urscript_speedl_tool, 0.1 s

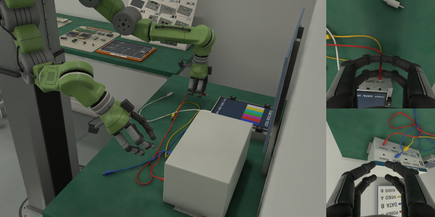R -27 578 731, 67 74 -2, 3 0 100, 19, tips 18 -18 146, 18 17 146, -18 18 147, -18 -18 146. L 166 719 1250, -1 100 -1, 36 1 93, 0, tips 18 8 132, 18 -6 131, -18 -10 130, -18 10 130. Base. Camera 769, 2 54 84, 100 -3 0

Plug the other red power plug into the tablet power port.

speedl(in_tool([0.000, 0.000, 0.000, 0.00, 0.00, 0.00]), a=5) # right
rq_move(215) # right
set_thumb([0.000, 0.000, 0.000]) # right
set_index([0.000, 0.000, 0.000]) # right
set_middle([0.000, 0.000, 0.000]) # right
set_ring([0.000, 0.000, 0.000]) # right
speedl(in_tool([-0.082, 0.013, 0.033, 0.01, 0.01, 0.10]), a=5) # left
rq_move(254) # left
set_thumb([0.000, -0.010, -0.005]) # left
set_index([0.000, 0.010, -0.011]) # left
set_middle([0.000, 0.000, 0.000]) # left
set_ring([0.000, -0.010, -0.010]) # left
set_base([0.000, 0.000, 0.00])
